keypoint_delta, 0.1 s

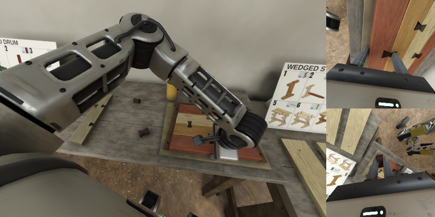R 369 206 83, 0 100 0, -78 0 -62, 15. L 184 423 200, 4 96 28, 13 -28 95, 66. Base. Head 24 48. Camera 1243, 0 74 67, 100 0 0

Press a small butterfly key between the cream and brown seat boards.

R500500500489500490512500509 L501500507499501496501499504 B500500500
